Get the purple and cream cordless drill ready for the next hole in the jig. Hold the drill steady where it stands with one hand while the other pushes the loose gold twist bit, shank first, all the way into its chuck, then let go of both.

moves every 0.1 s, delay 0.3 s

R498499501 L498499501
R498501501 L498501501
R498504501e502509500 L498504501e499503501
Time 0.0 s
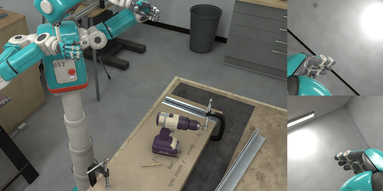C540 R454617454600493502500480402063t510492581i514569582m503570583r492570580l481569568e376646452 L505597475514496401403479487064t510508581i514431582m503430583r492430580l481431568e497626546

R498509501e504516499 L498509501e497507502
R498514501e504521499 L498513502e497511502
R498518501e503524499 L498518502e498515502
R498522502e503526499 L498522501e499519502
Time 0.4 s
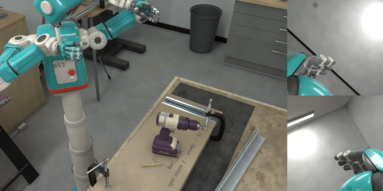C540 R454618454600493502500480402063t510492581i514569582m503570583r492570580l481569568e377647452 L505599475514496401403479487064t510508581i514431582m503430583r492430580l481431568e497626546

R498526501e502529499 L498526501e500522501
R498525501e502528499 L498525501e500522501
R498523501e502526499 L498523501e499521500
R498523501e502525499 L498522501e499521500
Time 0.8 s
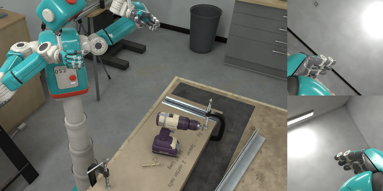C540 R454627454600493502501480402063t510492581i514569582m503570583r492570580l481569568e378657452 L505607475514496401403479487064t510508581i514431582m503430583r492430580l481431568e496633547

R498523501e502526499 L498522501e499522500
R498522501e502526499 L498522501e499521500
R499522501e502525499 L498522502e499521500
R499522501e502525499 L498522502e499522500
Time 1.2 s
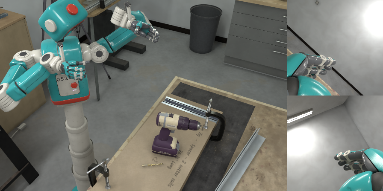C540 R454638454600493502501480402063t510492581i514569582m503570583r492570580l481569568e378668452 L505618475514496401403479487064t510508581i514431582m503430583r492430580l481431568e496642548

R498522502e502525499 L498522501e500522500
R498523502e501525499 L498523501e500521499
R498523501e502525499 L498523501e500522500
R498524501e501525499 L498524501e500523500
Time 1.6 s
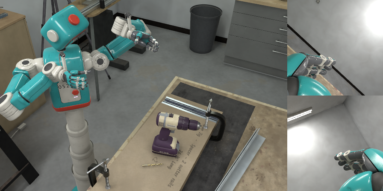C540 R454647454600493502501480402063t510492581i514569582m503570583r492570580l481569568e379679451 L505628475514496401403479487064t510508581i514431582m503430583r492430580l481431568e496652548

R498523501e501525499 L498523501e500522499
R498522501e502525499 L499522501e500522499
R499522501e502525499 L499522502e500522500
R499523501e502525499 L498522502e500522500
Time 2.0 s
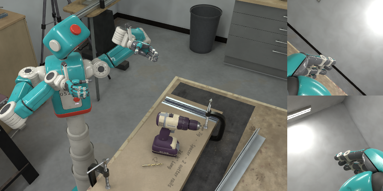C540 R454658454600493502501480402063t510492581i514569582m503570583r492570580l481569568e380689451 L505638474514496401403479487064t510508581i514431582m503430583r492430580l481431568e495662548

R498524501e501525499 L498523501e500522499
R498523501e502526499 L498523501e500522499
R498522501e503526499 L498522501e500522499
R498521501e503526499 L498521501e499521500
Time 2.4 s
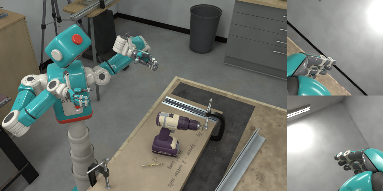C540 R454667454600493502501480402063t510492581i514569582m503570583r492570580l481569568e380700450 L505648475514496401403479487064t510508581i514431582m503430583r492430580l481431568e495672548

R498519502e504524499 L498519502e498519500
R499515502e504520498 L498515502e497517500
R498510501e503514499 L498510502e497511500
R498505501 L498505501e498505500
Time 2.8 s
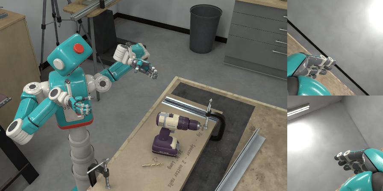C540 R454677454600493502500480402063t510492581i514569582m503570583r492570580l481569568e381710450 L505657475514496401403479487064t510508581i514431582m503430583r492430580l481431568e495681549

hold
L499500501
hold
hold
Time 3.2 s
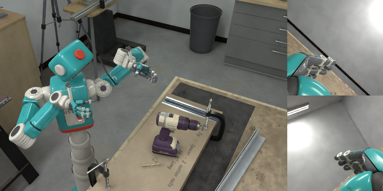C540 R454681454600493502500480402063t510492581i514569582m503570583r492570580l481569568e383716449 L504661475514496401403479487064t510508581i514431582m503430583r492430580l481431568e494686549

L498500501
Lt500501500i500499500
Lt500505498i500494497m500497498r500499499
Lt499511494i500488493m500490495r500494497l500497498
Lt500514491i500485490m500485491r500489494l500494496
Lt499512491i500487490m500486491r500488492l499489491
Li500491492m500491493r500488492l498489490
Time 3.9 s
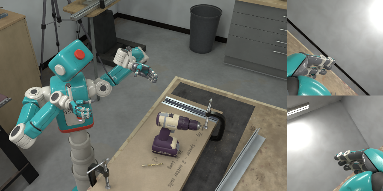C540 R454681454600493502501480402063t510492581i514569582m503570583r492570580l481569568e383717449 L505661475514496401403479487064t510509581i514430582m503430582r492430580l481431568e494687549

Li500494494r500492494l499493493
Li500496495
Li500498496l500498497
Lt501500499i500498497l499498497
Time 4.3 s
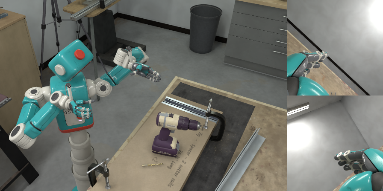C540 R454681454600493502501480402063t510492581i514569582m503570583r492570580l481569568e383717449 L505661475514496401403479487064t509524571i514416574m503414572r492416572l480421559e494687549

hold
Li500500499
R498501500501498500500 L499500500499502502500t500496504i500506504m500505504r500505504l501503503
R498503498502495500500 L500500497497506505500
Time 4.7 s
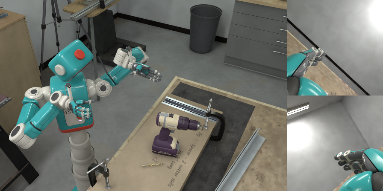C540 R454681454600493502501480402063t510492581i514569582m503570583r492570580l481569568e383717449 L505661475514496401403479487064t509524570i514412570m503412571r492412569l480418556e494687549

R497506495505491500500 L500501492494511510500m500505504r500505504
R496509492507488501500 L500504488493515515500i500501501m500501501
R495513491510485500500 L500507485492518518500t500492504i500504503m500503501
R494517492512482500500 L499510483492520520500t500501499i500501501m500501500
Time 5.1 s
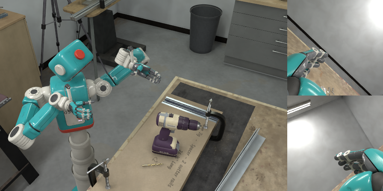C540 R454682454600493507506482402063t510492581i514569582m503570583r492570580l481569568e381717449 L505661474509494401404474493064t510521573i514417573m503416574r492416572l481422560e495688549

R493519492515481499500 L498512482493521522500t501493503i500504502m500504501
R493519493518482498500 L496514482493521522500t502477508i500512505m500508503
R494520494520484497500 L494515483492520523500t500499501i500502501m500501500
R496520495521486496500 L493516484492520523500t500490504i500506503m500502501
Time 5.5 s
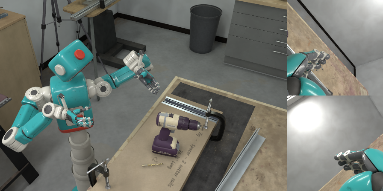C540 R453687451596492525525495403063t510492581i514569582m503570583r492570580l481569568e374722450 L505664467488483402414453519064t510517576i514420575m503419576r492418573l481422560e499694545

R498520496522488496500 L492515486492519524500t499514493i500492496m500495498
R499520497523490495500e494507504 L491514488492518525500m500496499
R499519499523491495500e496508504 L490513491491516525500
R500519501524492495500e499510504 L490512493491514526500
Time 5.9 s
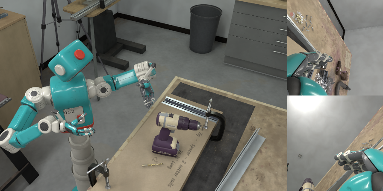C540 R451696448586476545550523416063t510492581i514569582m503570583r492570580l481569568e366727452 L503670459467461414448431551064t510507581i514426579m503423577r492418573l481422560e503702541

R502518502524492495500e500513504 L490511494492513527500
R502516504524493495500e503513504 L491509495492511528500
R502515505524493494500e503514504 L491508497493509529500
R501513506524494494500e504515505 L491508499495507530500
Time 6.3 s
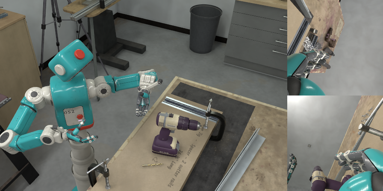C540 R451704447578455543562546436063t510492581i514569582m503570583r492570580l481569568e364731454 L499675455468438428489427568064t509519574i514419575m503419576r492418574l481422560e505709539

R501510505521495495500e504513505 L492507500497505527500
R500506505516496497500e504509504 L494505501499503520500
R500504504512497498500 L495504501501502515500
R500503504510497498500 L496504501501502513500
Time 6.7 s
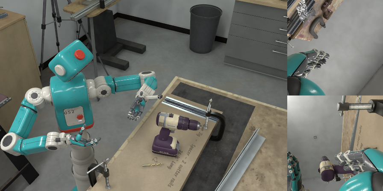C540 R452710447570436530571559461063t510492581i514569582m503570583r492570580l481569568e365737456 L497678452491422438527438574064t509519574i514419575m503419576r492418573l481422560e505711538

R500504504511497497500 L495504501501502513500
R500505504515497497500 L495507501502502519500
R500505505520495496500 L494512500505501525500e501499498
R501505506524494496500 L495517499509499529500e501500498
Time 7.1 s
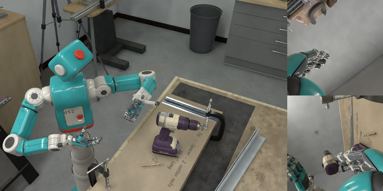C540 R452712448567429521574563476063t510492581i514569582m503570583r492570580l481569568e366740458 L497680451507422438543446573064t509519574i514419575m503419576r492418573l481422560e505711538

R501505506525493496500 L496521499512498529500e501499498
R501504505525493497500 L497524501513497529500
R502503506524492498500 L499527502514496528500
R504502506524491499500 L501530504516494527500
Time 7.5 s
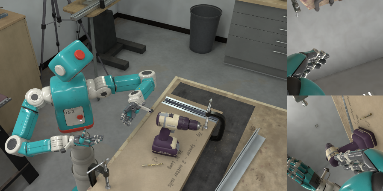C540 R453714449562422503578563501063t510492581i514569582m503570583r492570580l481569568e367743459 L496687450535435432561460569064t509519574i514419575m503419576r492418574l481422560e505711537

R505501506524491499500 L502531506517493526500
R506500506524490501500 L503533509517491525500
R506499507523489502500 L505534511517489524500
R507498507523489504500 L506534514517488524500
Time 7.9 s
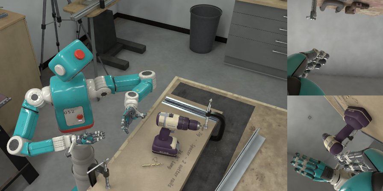C540 R455716450562424482577555532063t510492581i514569582m503570583r492570580l481569568e368745460 L497700450560470426569473567064t509519574i514419575m503419576r492418574l481422560e505711537

R508498507522489505500 L507533517516486524500
R509497507522490507500 L508532520515484523500
R510496507522490508500 L510532522514483523500e498514506
R510495507522491510500 L510531524512482523500
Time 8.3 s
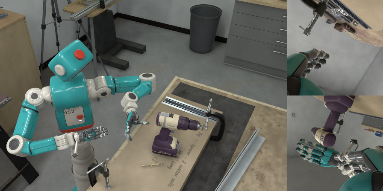C540 R458716452568433469569544557063t510492581i514569582m503570583r492570580l481569568e370742458 L499714454573507432567480571064t509519574i514419575m503419576r492418573l481422560e505715538

R509494508522493511500 L510530525511481523500
R508493508522495511500 L510528524509481522500
R508493508521496511500 L511526522506481520500
R507493509518498510500 L511523519503482518500
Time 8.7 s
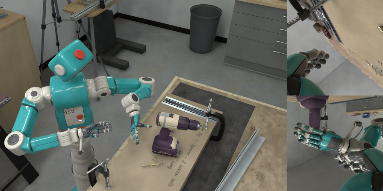C540 R463715455581458460553528580063t510492581i514569582m503570583r492570580l481569568e372731452 L504730464578549460552487585064t509519574i514419575m503419576r492418574l481422560e504723540

R505494509515500508500 L510520515500485515500
R503495508511500506500 L508516510498490511500
R502497506508500505500 L506511506497494508500
R500498504504501503500 L503506503497497504500
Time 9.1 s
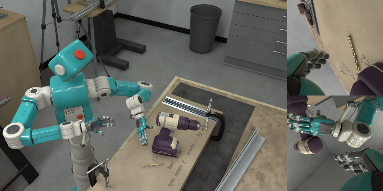C540 R467713458588483455547511588063t510492581i514569582m503570583r492570580l481569568e375716449 L509742473567572483531493595064t509519574i514419575m503419576r492418574l481422560e500732544

hold
R499499501500500500500
hold
hold
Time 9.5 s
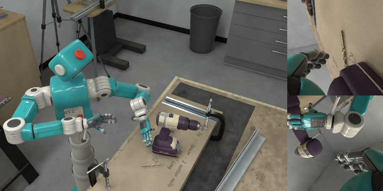C540 R468713460588493453547505588063t510492581i514569582m503570583r492570580l481569568e377709449 L511747475561578486523500597064t509519574i514419575m503419576r492418574l481422560e497738546

hold
R497499501
R497499502 L498498501
R497499502
R498499502
hold
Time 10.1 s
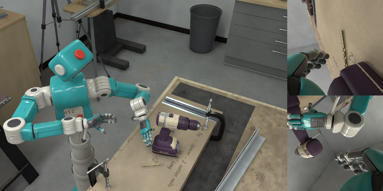C540 R468713460588494453547505588063t510492581i514569582m503570583r492570580l481569568e377709449 L511747475561578485523500597064t509519574i514419575m503419576r492418574l481422560e497738546

hold
L501503501
L504507500
L507511499
L509514499
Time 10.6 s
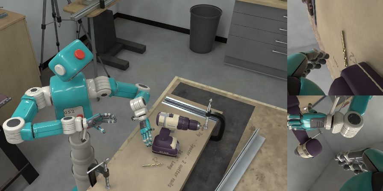C540 R468713460588494453547505588063t510492581i514569582m503570583r492570580l481569568e377709449 L511746475561578485523500597064t509519574i514419575m503419576r492418574l481422560e497738546

L509513499
L507511499
L505508499
L504506499
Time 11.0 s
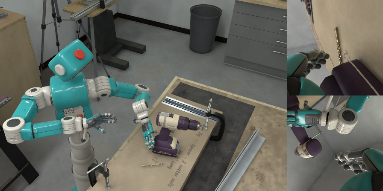C540 R468713460588494453547505588063t510492581i514569582m503570583r492570580l481569568e377709449 L514751475561578485523500597064t509519574i514419575m503419576r492418573l481422560e496739547

L502502500500499500500
Lt500499501
hold
hold
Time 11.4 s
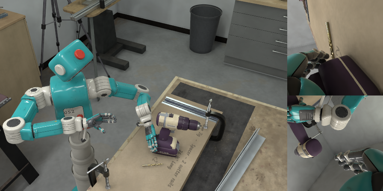C540 R468713460588493453547505588063t510492581i514569582m503570583r492570580l481569568e377709449 L517755474561578486523500597064t510520573i514419575m503419576r492418574l481422560e495740547

L499500501t500501500i500505504m500506504r500507504l500505505
Lt500501499i500511507m500512507r500513507l500511508
Lt500501499i500512507m500512506r500513506l501510508
Li500514504m500513503r500512503l501507505
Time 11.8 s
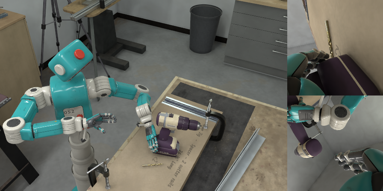C540 R468713460588494453547505588063t510492581i514569582m503570583r492570580l481569568e377709449 L518755474561578486522500597064t510520574i514419575m503419576r492418574l481422560e496740546

Lt500492505i500505502m500501500r500504501l500501500
Lt499491505i500502500
R499499502 Lt499490505i500501501m500503501r500502501l500501500
Lt500493502i500507502r500503501
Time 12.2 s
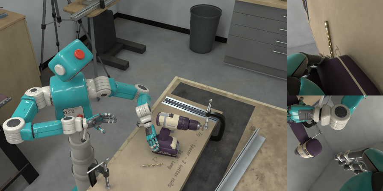C540 R468713460588493453547505588063t510492581i514569582m503570583r492570580l481569568e377709449 L517755474561578486522500597064t511522572i514429581m503431582r492431580l481432568e495740547

Lt500495502i500508503r500504501l500502501
Li500509503l500502501
Lt499495502l500502501
Li500511503m500503500l500502501
Lt498495502m500503500r501503500l500502501
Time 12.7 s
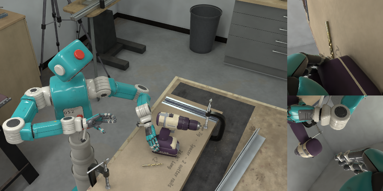C540 R468713460588493453547505588063t510492581i514569582m503570583r492570580l481569568e377708449 L517755473561578486523500597064t510512578i514430582m503432583r492432581l481432568e495740547

L500501502t499493501i499511502m500503500r501503500l501502501
L499501502
L497500501t498491502i499511502m500504500r500505501
L494500501t498490502m500505500r500506501
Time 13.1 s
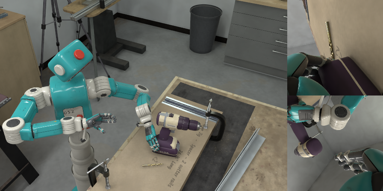C540 R468713460588493453547505588063t510492581i514569582m503570583r492570580l481569568e377708449 L517755474561578486523500597064t510512579i514431582m503433583r492434581l481434569e495740547

L492500501
L489500501t499487503i501510502m501505501
L488499501
L489499501t501485503i501512502m501506500r501506501l500502501
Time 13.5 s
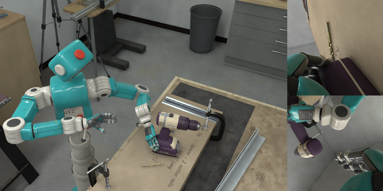C540 R468713460588494453547506588063t510492581i514569582m503570583r492570580l481569568e377708449 L517755474561578486522500597064t510512579i513434583m502434583r491434581l481435569e495740547

L491500501t501483503i501512502
L493500501t501482504i501513502m500507500
Lt501480504i501514502
Lt502478504r502506501
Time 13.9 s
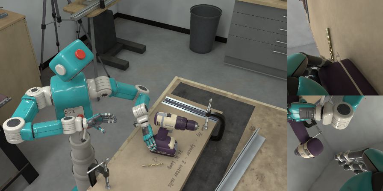C540 R468713460588493453547505588063t510492581i514569582m503570583r492570580l481569568e376709449 L514755474561578486522500598064t509513579i513435583m502434583r491435581l481435570e495741546

hold
Lt502475504i501515502m501508501
L496500501t502473504i501516502r501506501
L495500500t503472503i501517501m501509500r501507501l500502501
L494500500t503471503i501519502m501510500
L493500500t503469503
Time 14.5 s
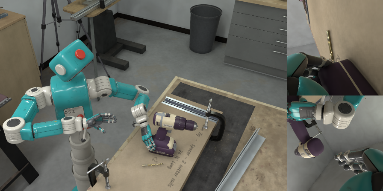C540 R468713460588493453547505588063t510492581i514569582m503570583r492570580l481569568e376709449 L513755474561578486522500598064t509513579i513435583m502435583r491435581l481436570e495741546

L493500500t503468502i501520501m501511499
Lt503466502m501511500r501508501
Lt503465502i500521501m501512500
Lt503463501i500522501l500502501
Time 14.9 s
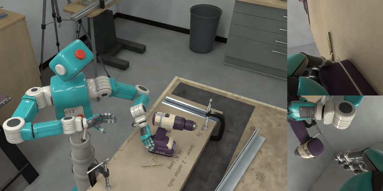C540 R468713460588494453547505588063t510492581i514569582m503570583r492570580l481569568e376709449 L512755474561578486522500598064t509512580i513435583m502435584r491435582l480436570e495741546

hold
L499499501500500500500t503460500i500523500m501513499r501509501
Lt503459500i500524500m501514499l501502501
Lt503458499i500525500
L498500501t503456498i500526500m501515499
L499499501500500500500t503455498r501510501
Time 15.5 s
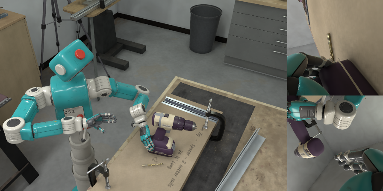C540 R468713460588493453547505588063t510492581i514569582m503570583r492570580l481569568e377709449 L511755473562578487522499598064t510512580i513436584m502435584r491435582l480436570e495741546

Lt503453497i499528499m501516499
hold
Lt502452496i499529499m500517499
Li499527499m500516499
L498500501t499477503i500513501m500508500r501505501l500501500
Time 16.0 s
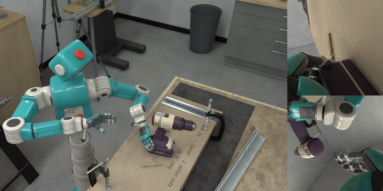C540 R468713460588493453547505588063t510492581i514569582m503570583r492570580l481569568e377709449 L511755473562578487522499598064t511511580i514436584m502435584r491435582l481437570e495741546

L497501501499500500500t500501500i500499500m501500500r500499500l500499500
L496501501t500502499i500497500m501497500r500497499l500498499
Lt501503498i500496499m501495499r500495498l500497499
Lt501506496i500487492m500486493r500487493l500487492
Lt500510492i501481488m500486492r500485491l499482486
Lt498507494i501485490m500487491r501488493l499487488
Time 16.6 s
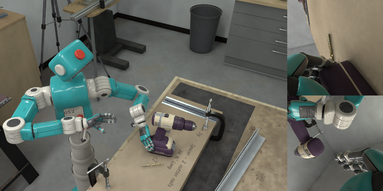C540 R468713460588494453547505588063t510492581i514569582m503570583r492570580l481569568e377709449 L511755473561578486522499597064t510514579i513434583m502434584r491434582l480436570e495741546

Lt499503497i500493495r501493495l500494494
Lt499500500m500496497r501496497
hold
hold
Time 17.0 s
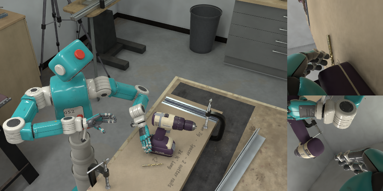C540 R468713460588493453547505588063t510492581i514569582m503570583r492570580l481569568e377709449 L510755473561578486522500598064t511523572i514417573m503419576r491419574l480420558e495741546

hold
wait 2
L494496502500499501500
L488492503500498502500
L483489500500496503500
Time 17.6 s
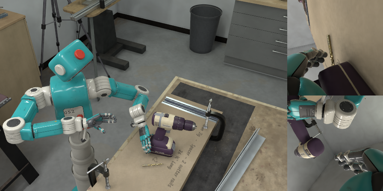C540 R468713460588494453547505588063t510492581i514569582m503570583r492570580l481569568e377709449 L510755473561578486522500598064t510523572i513416572m503416573r492415571l480419557e495741546

L480488496500494504500
L483489492500493505500
L488492491500495504500
L493496494499497502500
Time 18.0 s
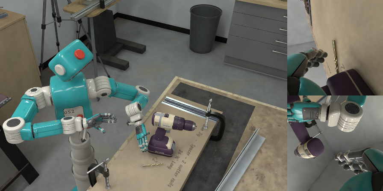C540 R468713460588493453547505588063t510492581i514569582m503570583r492570580l481569568e377709449 L505752473559580489518500598064t510523572i513416572m503416573r492415571l480419557e496741544

hold
hold
hold
hold
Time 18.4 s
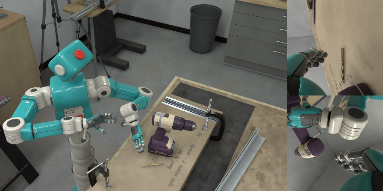C540 R468713460588494453547505588063t510492581i514569582m503570583r492570580l481569568e377709449 L501750470556582492511502599064t510523572i513416572m503416573r492415571l480419557e500737538

L499499501
hold
Lt500498501i499502502m500506502r500502501
Lt500494505i498507505m500527503r499516506l500506505
Lt500490506i497512506m501548490r500546499l502527513
Lt501488506i498512506m501545477r501553480l505549501
Lt500491503m500527474r502538468l505547478
